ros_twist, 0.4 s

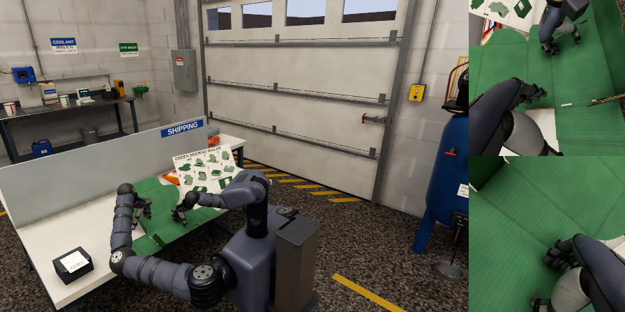R 654 -74 817, 1 1 -100, 100 3 1, 53, tips 14 14 124, 21 81 125, 4 84 125, -13 85 121, -28 87 109. L 653 138 935, 4 20 -98, -42 89 17, 96, tips 15 12 123, 21 -104 125, 4 -106 125, -13 -107 121, -29 -105 102. Base. Camera -471 621 1739, 65 -65 -38, -71 -70 -2

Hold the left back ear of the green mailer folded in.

right_twist: {linear: {x: 0.000, y: 0.000, z: 0.000}, angular: {x: 0.00, y: 0.00, z: 0.00}}
right_gripper: {position: 0.058}
right_thumb: {thumb_x: 0.000, thumb_y: 0.000, thumb_z: 0.000}
right_index: {index_x: 0.000, index_y: 0.000, index_z: 0.000}
right_middle: {middle_x: 0.000, middle_y: 0.000, middle_z: 0.000}
right_ring: {ring_x: 0.000, ring_y: 0.000, ring_z: 0.000}
right_little: {little_x: 0.000, little_y: 0.000, little_z: 0.000}
left_twist: {linear: {x: 0.063, y: -0.038, z: -0.006}, angular: {x: 0.07, y: -0.27, z: -0.64}}
left_gripper: {position: 0.096}
left_thumb: {thumb_x: 0.000, thumb_y: 0.000, thumb_z: 0.000}
left_index: {index_x: 0.000, index_y: 0.000, index_z: 0.000}
left_middle: {middle_x: 0.000, middle_y: 0.000, middle_z: 0.000}
left_ring: {ring_x: 0.000, ring_y: 0.000, ring_z: 0.000}
left_little: {little_x: 0.000, little_y: 0.000, little_z: 0.000}
cmd_vel: {linear: {x: 0.000, y: 0.000}, angular: {z: 0.000}}
